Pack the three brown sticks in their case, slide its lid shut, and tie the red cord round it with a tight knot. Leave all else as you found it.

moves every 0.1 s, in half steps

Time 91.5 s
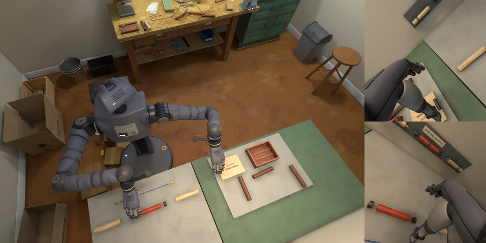C560 R444773285500600500521500402096t515488623i521606624m504606625r487607622l472604602e359740303 L542773339500600500479500598096t515512623i521394624m504394625r487393622l472396602e548776422

hold
Rm500498500
Ri498500500m500481499r500489501l500498501
Ri496500500m500456485r500458494l502476507
Ri495500500m502444462r502436467l506446496
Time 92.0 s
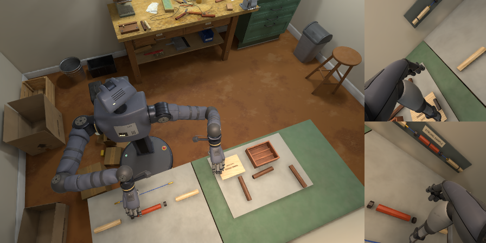C560 R444773285500600500521500402093t515488623i519606624m504586623r487592623l472599605e359740303 L542773339500600500479500598096t515512623i521394624m504394625r487393622l472396602e548776422

Rm502457456r503447447l507438468
Ri498500500m502481467r502475452l504461454
Rm501495486l501487464
Rm500498493l501500483
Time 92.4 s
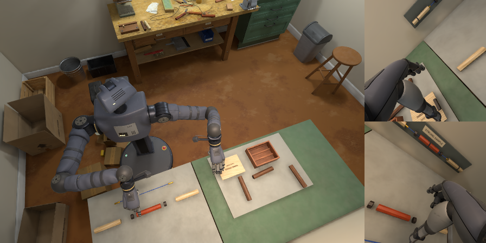C560 R444773285500600500521500402072t515488623i516605624m506544579r490540568l478539566e359740303 L542773339500600500479500598096t515512623i521394624m504394625r487393622l472396602e548776422

Rm500500495l501500495
Rr500500499l501500496
R500504504504500498500l500500498
R504512508510500492500
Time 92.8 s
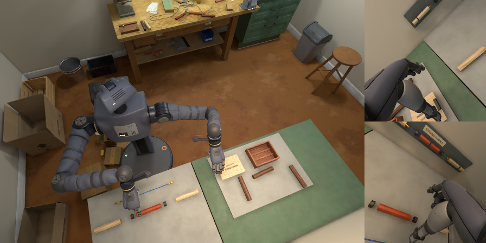C560 R444773286501600502521502402072t515488623i516605624m506544574r490540566l478539560e359740303 L543773339500600500479500598096t515512623i521394624m504394625r487393622l472396602e548776422

R506518514516498487500
R507522520521498483500
R507526526529500477500
R511526532535502471500
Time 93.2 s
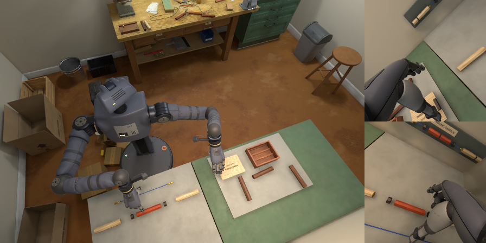C560 R447778291516597520523516404072t515488623i516605624m506544574r490540566l478539560e355747302 L543773339500600500479500598096t515512623i521394624m504394625r487393622l472396602e548776422

R511526536539502467500e464552503
R509522540545504464500e460554505
R507514540551508460500
R505504540556510456500
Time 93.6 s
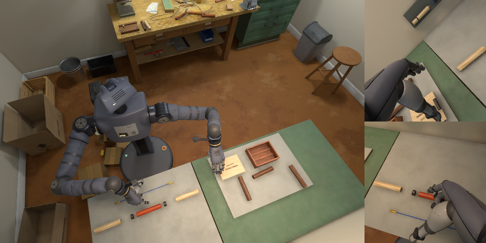C560 R450782300539580546526538411072t515488623i516605624m506544574r490540566l478539560e347760304 L542773339500600500479500598096t515512623i521394624m504394625r487393622l472396602e548776422

R499492536558514452500
R491486528562518452500
R483474519566522450500e437570540
R474466505570528449500e434566548
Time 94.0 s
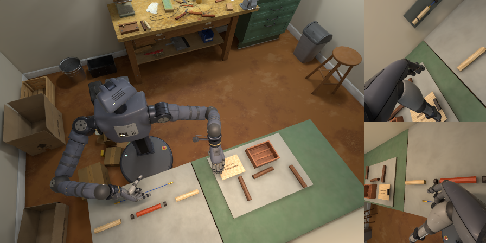C560 R449775307571525566536567435072t515488623i516605624m506544574r490540566l478539560e335776310 L542773339500600500479500598096t515512623i521394624m504394625r487393622l472396602e548776422

R462462489570532449500e432566556
R449462474572534449500e432562562
R437462460572536451500
R422466449572540453500
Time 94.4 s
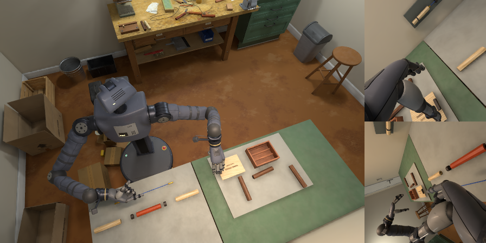C560 R437764299584465541550579464072t515488623i516605624m506544574r490540566l478539560e320789323 L542773339500600500479500598096t515512623i521394624m504394625r487393622l472396602e548776422

R410474439572542455500
R400486434573542457500e433520578
R391496430571542459500
R388508432567544464500
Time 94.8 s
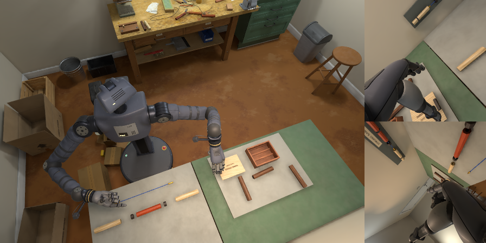C560 R414761282572433485566574487072t515488623i516605624m506544574r490540566l478539560e305793340 L542773339500600500479500598096t515512623i521394624m504394625r487393622l472396602e548776422

R386518436565544466500
R386526442563544468500
R390534452559542472500
R395542460555540476500
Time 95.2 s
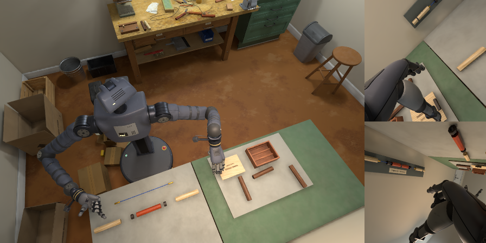C560 R389767269544438435579562495072t515488623i516605624m506544574r490540566l478539560e293789356 L542773339500600500479500598096t515512623i521394624m504394625r487393622l472396602e548776422

R401544469551540478500
R411546477547538480500e467458539
R421548485543536482500e473460531
R430548492542532487500e477460525
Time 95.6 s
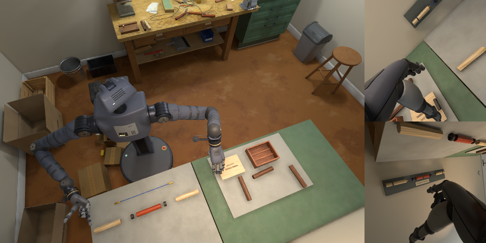C560 R369779263515462409585552493072t515488623i516605624m506544574r490540566l478539560e286780364 L542773339500600500479500598096t515512623i521394624m504394625r487393622l472396602e548776422

R438544498538530489500
R448542502534526491500
R456538506530524493500
R462534507526520495500
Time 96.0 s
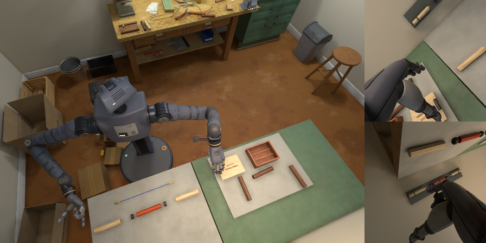C560 R357789263495486401586549489072t515488623i516605624m506544574r490540566l478539560e282771367 L542773339500600500479500598096t515512623i521394624m504394625r487393622l472396602e548776422

R470528509522516495500e496480504
R478524509518514495500e496488504
R484518507512512498500
R488512504508508500500
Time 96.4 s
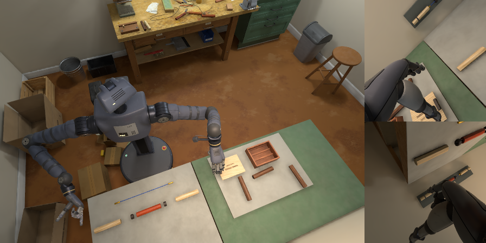C560 R352794265486497401586548486072t515488623i516605624m506544574r490540566l478539560e281767368 L542773339500600500479500598096t515512623i521394624m504394625r487393622l472396602e548776422

hold
hold
hold
hold
R496500500502504496500
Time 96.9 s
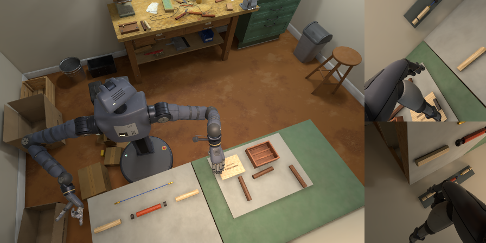C560 R351794265485499401586549486072t515488623i516605624m506544574r490540566l478539560e281766368 L542773339500600500479500598096t515512623i521394624m504394625r487393622l472396602e548776422

R488498498504510490500
R478496497505516484500e502524514
R466496495509524476500e505540522
R452498498513532468500e509550528
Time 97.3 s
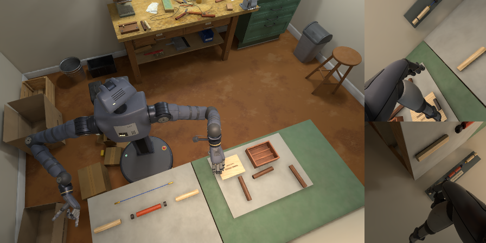C560 R345794264471508405590536475072t515488623i516605624m506544574r490540566l478539560e281771370 L542773339500600500479500598096t515512623i521394624m504394625r487393622l472396602e548776422

R438504504517540461500e513562538
R426514515522544455500e520570547
R417524529526548451500e524574557
R410534545528550449500e530574565
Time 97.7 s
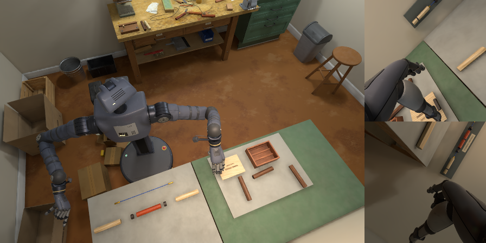C560 R327799270449538423585512449072t515488623i516605624m506544574r490540566l478539560e285785380 L542773339500600500479500598096t515512623i521394624m504394625r487393622l472396602e548776422

R408542565532552445500e539572573
R411550583534552443500e545568580
R419554599536548443500e551560584
R430554615536546443500e557552586
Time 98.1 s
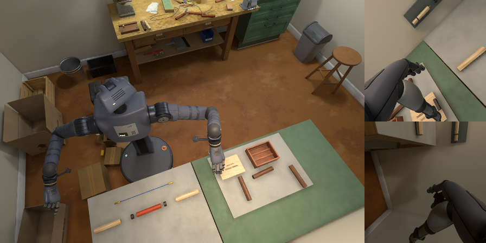C560 R309811290452576457563496422072t515488623i516605624m506544574r490540566l478539560e295800398 L542773339500600500479500598096t515512623i521394624m504394625r487393622l472396602e548776422

R442550624534542445500e563544586
R455544630530538449500e565534582
R469534629528534453500e563524578
R480524623525530459500e559514570
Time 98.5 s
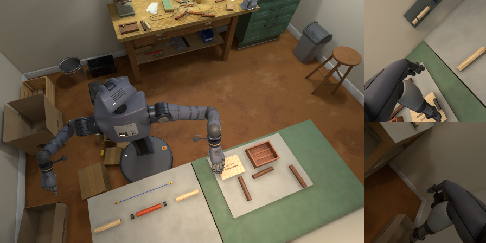C560 R301821319477596486537495407072t515488623i516605624m506544574r490540566l478539560e309807416 L542773339500600500479500598096t515512623i521394624m504394625r487393622l472396602e548776422

R488516610521526465500e554508560
R495510596517520469500e548504550
R501504578513516476500e537500539
R502502558509510484500e527498529
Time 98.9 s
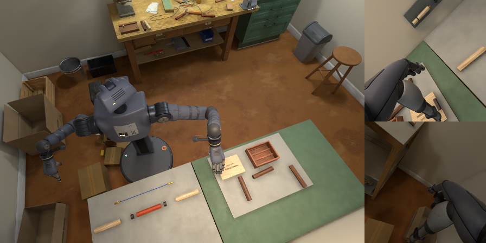C560 R301823338496600497524498403072t515488623i516605624m506544574r490540566l478539560e320809428 L542773339500600500479500598096t515512623i521394624m504394625r487393622l472396602e548776422

R501502536506506490500e517498517
R499500516e506498506
hold
hold
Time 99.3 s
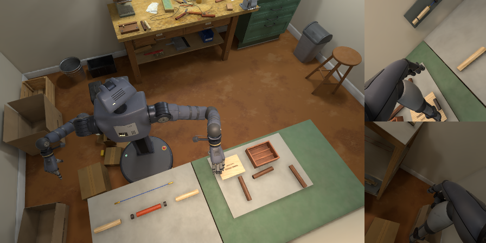C560 R301823343500600500521500402072t515488623i516605624m506544574r490540566l478539560e323808430 L542773339500600500479500598096t515512623i521394624m504394625r487393622l472396602e548776422

hold
hold
B500500497
B500500489
B500500478
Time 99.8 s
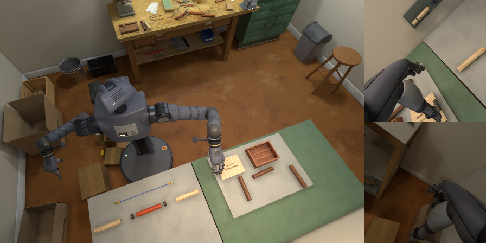C560 R301823344500600500520500402072t515488623i516605624m506544574r490540566l478539560e323808431 L542773337500600500480500598096t515512623i521394624m504394625r487393622l472396602e548776421

L498498498 B500500467
R498502502 B500500458
L498500498 B500500449
B500500441
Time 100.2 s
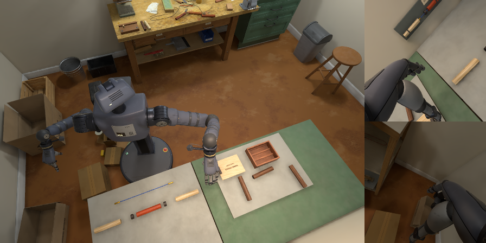C560 R293823358500600500508500400072t515488623i516605624m506544574r490540566l478539560e326808442 L531773322500600500492500600096t515512623i521394624m504394625r487393622l472396602e548775404

R500500500 B499500433
R494504506500502500500 B499500426
R491506518 L487492520 B499500423
B500500421
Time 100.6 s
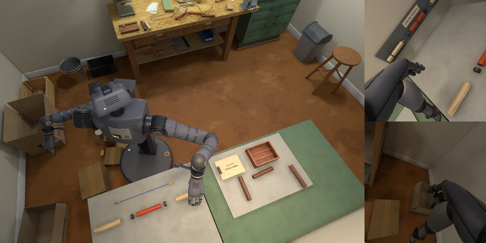C560 R284823384500600500486500401072t515488623i516605624m506544574r490540566l478539560e335808460 L509773297500600501514499599096t515512623i521394624m504394625r487393622l472396602e542777375

B500500421
B501500421
B501500423
B501500427
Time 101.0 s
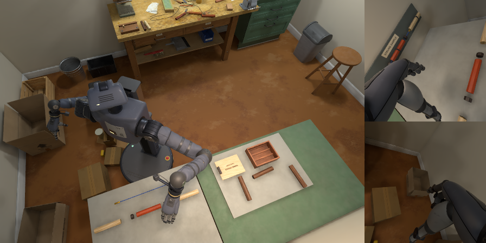C560 R281822415499600500463500407072t515488623i516605624m506544574r490540566l478539560e347808477 L479774277500600501537499593096t515512623i521394624m504394625r487393622l472396602e530775345

B500500432
B500500438
L504502498 B500500445
R502498494 B500500453
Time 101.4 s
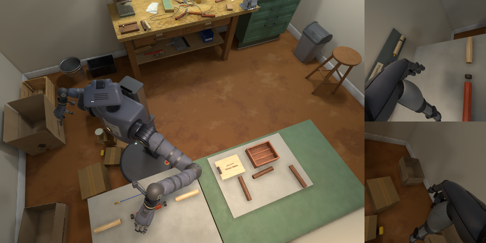C560 R283823441500600500446500416072t515488623i516605624m506544574r490540566l478539560e360808488 L451773268500600500554500584096t515512623i521394624m504394625r487393622l472396602e515775324

B500500463
R498502502 L500496504 B500500473
B500500484
R500498496 L504500500 B499500494
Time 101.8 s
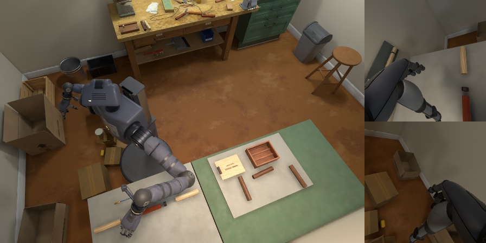C560 R286823452500600500439500421072t515488623i516605624m506544574r490540566l478539560e367808492 L438772265500600500561500579096t515512623i521394624m504394625r487393622l472396602e506775315

B492500500
B481500501
R504500506 B469500500
B458500500
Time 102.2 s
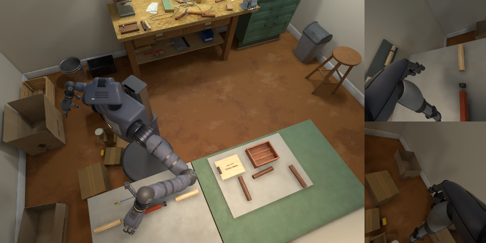C560 R289823455500600501439500421072t515488623i516605624m506544574r490540566l478539560e371808498 L441773269501600501561499579096t515512623i521394624m504394625r487393622l472396602e511776321

B448500500
B440500497
B437500498
L502498504 B436500500
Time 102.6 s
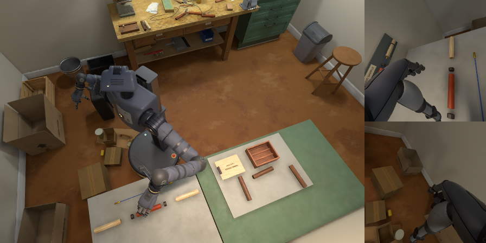C560 R306823477500600500439500421072t515488623i516605624m506544574r490540566l478539560e386808518 L458773291500600500561500579096t515512623i521394624m504394625r487393622l472396602e526776341

B437500501
B442500502
B448500501
B456500501
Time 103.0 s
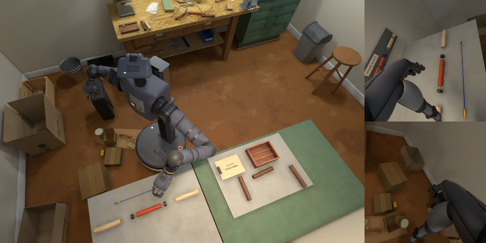C560 R320823496500600500439500421072t515488623i516605624m506544574r490540566l478539560e402808538 L473773309500600500561500579096t515512623i521394624m504394625r487393622l472396602e541776361

B467500500
B479500500
B490500500
B498500503
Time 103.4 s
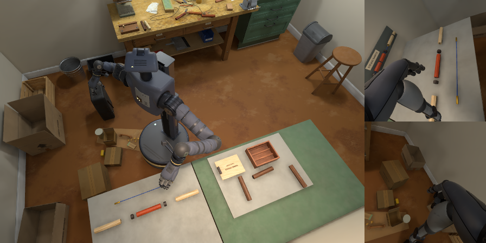C560 R328823506499600500439499421072t515488623i516605624m506544574r490540566l478539560e409808546 L481772320500600500561500579096t515512623i521394624m504394625r487393622l472396602e548776369

B501500509
B501500518
B500500526
R500500500500498500500 L504498502 B500500532
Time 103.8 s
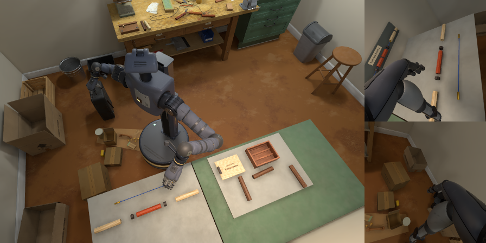C560 R326823500500600500442500418072t515488623i516605624m506544574r490540566l478539560e405808544 L487773321500600500557500582096t515512623i521394624m504394625r487393622l472396602e552776374

R500500498 B500500538
B500500544
L500500500 B500500550
L502500502 B500500556
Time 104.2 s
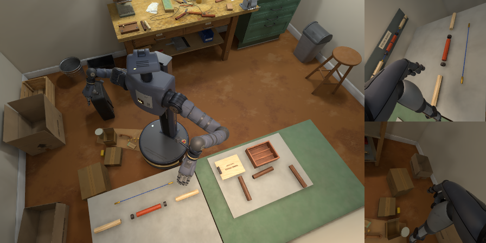C560 R323823483500600500454500411072t515488623i516605624m506544574r490540566l478539560e395808537 L506773326500600500546500589096t515512623i521394624m504394625r487393622l472396602e563776387

R500500500 B500500562
B500500566
B500500570
B500500574
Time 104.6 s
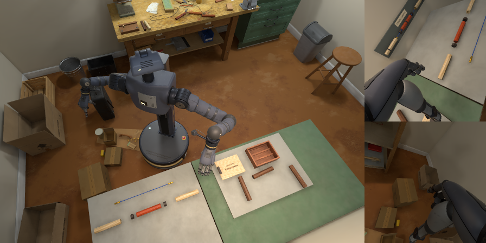C560 R322823456500600500473500404072t515488623i516605624m506544574r490540566l478539560e382808524 L533773340500600500528500596096t515512623i521394624m504394625r487393622l472396602e577776411

L502500502 B500500577
B500500580
B500500582
B500500583
